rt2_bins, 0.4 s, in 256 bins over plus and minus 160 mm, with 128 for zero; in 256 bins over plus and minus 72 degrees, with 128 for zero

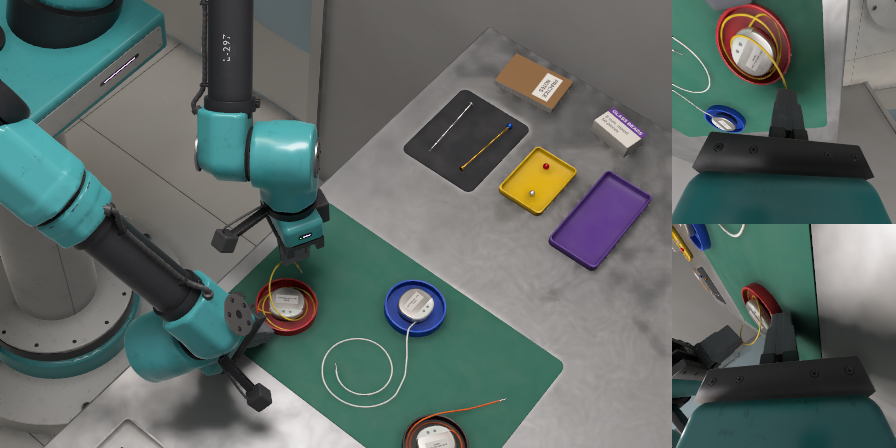R 640 -125 818, 13 73 -67, -11 -66 -74, 0. L 620 -21 864, 11 -2 -99, -86 49 -10, 0. Camera 1120 -708 2121, -31 49 -81, 80 60 5

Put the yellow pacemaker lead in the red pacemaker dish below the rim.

0 128 128 128 128 128 128 255 135 121 118 132 128 124 255
